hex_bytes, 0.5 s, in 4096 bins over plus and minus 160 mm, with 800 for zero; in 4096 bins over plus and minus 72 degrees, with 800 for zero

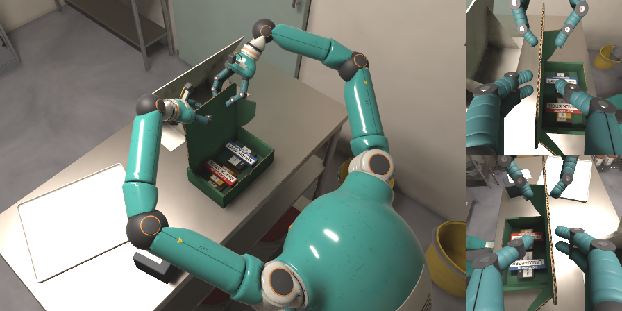R -29 884 907, -52 67 -53, -72 -2 69, 30, tips 0 -24 145, 12 23 147, -12 23 146. L -92 880 840, 49 67 56, 74 3 -67, 30, tips 0 24 145, 12 -23 147, -12 -23 147. Base. Camera 1158, 0 79 61, 100 0 0

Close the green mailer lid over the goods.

7FC8158057DB7EA4A9D7D80085C7F38007A57F48007B47FA8067EE7FF8267FBB53E378007937EC8008667EE8008607EE800800800
